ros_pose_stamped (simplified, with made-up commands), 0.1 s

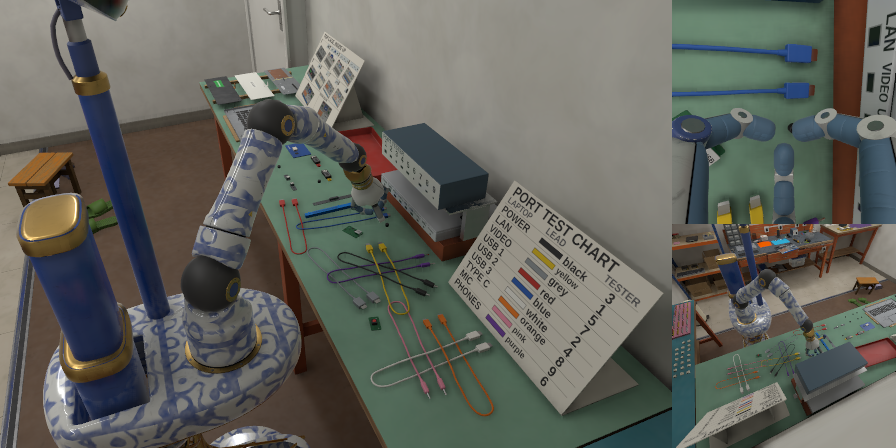R 569 358 840, 38 20 -90, 80 -56 21, 17, tips 0 -17 132, 15 8 131, -14 8 131. Base. Camera 28 -839 1722, 27 77 -57, 94 -35 -3
pose: {position: {x: 0.5690, y: 0.3578, z: 0.8404}, orientation: {x: 0.855, y: 0.470, z: 0.221, w: 0.003}}
gripper: {position: 0.0172}
thumb: {thumb_x: 0.0000, thumb_y: -0.0170, thumb_z: 0.1315}
index: {index_x: 0.0145, index_y: 0.0082, index_z: 0.1310}
middle: {middle_x: -0.0140, middle_y: 0.0081, middle_z: 0.1314}
base: {forward: 0.0000, left: 0.0000, turn_left: 0.000}

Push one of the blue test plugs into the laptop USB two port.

pose: {position: {x: 0.5520, y: 0.3649, z: 0.8515}, orientation: {x: 0.893, y: 0.371, z: 0.252, w: 0.034}}
gripper: {position: 0.0155}
thumb: {thumb_x: 0.0000, thumb_y: -0.0161, thumb_z: 0.1317}
index: {index_x: 0.0145, index_y: 0.0082, index_z: 0.1320}
middle: {middle_x: -0.0140, middle_y: 0.0081, middle_z: 0.1324}
